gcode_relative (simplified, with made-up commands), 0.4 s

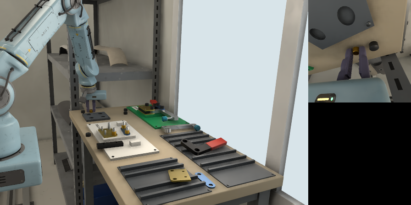R 416 350 7, 5 16 -99, -97 26 -1, 15. Base. Camera 160 -897 352, 41 88 -24, 91 -42 3

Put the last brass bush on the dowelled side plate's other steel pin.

G91 G1 X0.3 Y-5.4 Z17.8 A0.0 B0.0 C0.0 S0.4
